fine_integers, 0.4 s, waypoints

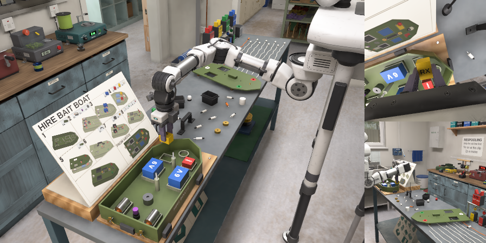R 644 379 117, 0 -1 -100, -11 -99 1, 31. Base. Camera 149 1178 790, 39 -74 -55, -89 -46 -2
64423,37919,11744,31291,-1690,23,3080,0,0,0

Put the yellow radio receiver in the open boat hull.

63170,40408,6896,31303,226,43,0,1,25,0
